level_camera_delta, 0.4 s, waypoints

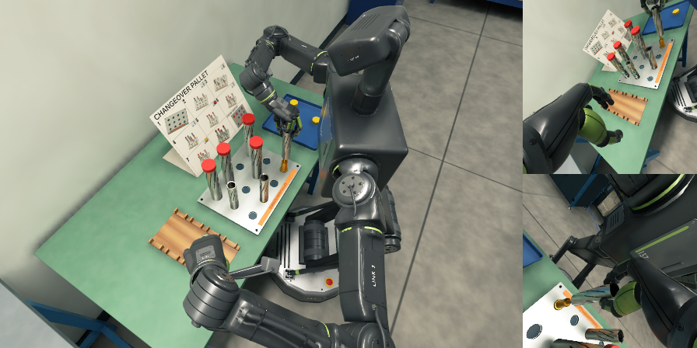R 88 741 665, 7 96 -26, 95 -14 -29, 24, tips 15 25 124, 23 64 125, 6 65 126, -10 43 56, -22 42 51. L -98 641 187, 0 100 0, 35 1 -93, 52, tips 15 -14 124, 24 -80 125, 6 -80 125, -10 -40 66, -22 -39 59. Base. Camera 977, 0 83 56, 100 0 0

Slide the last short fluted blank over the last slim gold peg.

R501527502503500503485t501521494i499490497m499488495r500500500l500500501 L500500500500500500501t500500499i500500500m501500501r500500500l500500500 B500500500
